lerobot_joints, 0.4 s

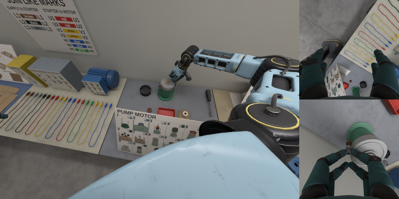R joints 65 76 -80 97 -103 63 110, 497 -408 161, 24 1 -97, -7 100 0, 6, tips 17 -13 131, 19 10 130, -19 6 131, -19 -8 131. L joints 136 82 -123 113 -80 100 29, 398 383 354, 0 0 -100, 100 0 0, 112, tips 19 66 131, 19 -66 131, -19 -66 131, -19 66 131. Torso joints 847. Base. Head -26 57. Camera 115 -29 683, 49 -24 -84, -43 -90 0
{"right_j1.pos": 65.3, "right_j2.pos": 75.8, "right_j3.pos": -80.4, "right_j4.pos": 97.1, "right_j5.pos": -102.7, "right_j6.pos": 63.4, "right_j7.pos": 109.6, "right_grip.pos": 6, "right_thumb_x.pos": 17.1, "right_thumb_y.pos": -12.6, "right_thumb_z.pos": 130.6, "right_index_x.pos": 18.6, "right_index_y.pos": 9.9, "right_index_z.pos": 130.2, "right_middle_x.pos": -18.6, "right_middle_y.pos": 5.8, "right_middle_z.pos": 130.6, "right_ring_x.pos": -18.6, "right_ring_y.pos": -7.6, "right_ring_z.pos": 130.6, "left_j1.pos": 136.3, "left_j2.pos": 82.4, "left_j3.pos": -122.9, "left_j4.pos": 112.6, "left_j5.pos": -79.8, "left_j6.pos": 100.0, "left_j7.pos": 29.4, "left_grip.pos": 100, "left_thumb_x.pos": 18.6, "left_thumb_y.pos": 66.1, "left_thumb_z.pos": 131.0, "left_index_x.pos": 18.6, "left_index_y.pos": -66.1, "left_index_z.pos": 131.0, "left_middle_x.pos": -18.6, "left_middle_y.pos": -66.1, "left_middle_z.pos": 131.0, "left_ring_x.pos": -18.6, "left_ring_y.pos": 66.1, "left_ring_z.pos": 131.0, "t1.pos": 846.9, "forward.pos": 0.0, "left.pos": 0.0, "turn_left.pos": 0.0, "pan.pos": -25.8, "tilt.pos": 57.3}

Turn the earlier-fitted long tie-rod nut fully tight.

{"right_j1.pos": 65.2, "right_j2.pos": 75.8, "right_j3.pos": -80.5, "right_j4.pos": 97.1, "right_j5.pos": -102.9, "right_j6.pos": 63.2, "right_j7.pos": 109.7, "right_grip.pos": 12, "right_thumb_x.pos": 17.1, "right_thumb_y.pos": -14.0, "right_thumb_z.pos": 130.1, "right_index_x.pos": 18.6, "right_index_y.pos": 15.8, "right_index_z.pos": 130.7, "right_middle_x.pos": -18.6, "right_middle_y.pos": 9.8, "right_middle_z.pos": 129.6, "right_ring_x.pos": -18.6, "right_ring_y.pos": -10.0, "right_ring_z.pos": 130.2, "left_j1.pos": 136.3, "left_j2.pos": 82.3, "left_j3.pos": -122.9, "left_j4.pos": 112.5, "left_j5.pos": -79.8, "left_j6.pos": 100.0, "left_j7.pos": 29.4, "left_grip.pos": 100, "left_thumb_x.pos": 18.6, "left_thumb_y.pos": 66.1, "left_thumb_z.pos": 131.0, "left_index_x.pos": 18.6, "left_index_y.pos": -66.1, "left_index_z.pos": 131.0, "left_middle_x.pos": -18.6, "left_middle_y.pos": -66.1, "left_middle_z.pos": 131.0, "left_ring_x.pos": -18.6, "left_ring_y.pos": 66.1, "left_ring_z.pos": 131.0, "t1.pos": 846.7, "forward.pos": 0.0, "left.pos": -0.1, "turn_left.pos": 0.0, "pan.pos": -25.6, "tilt.pos": 57.3}
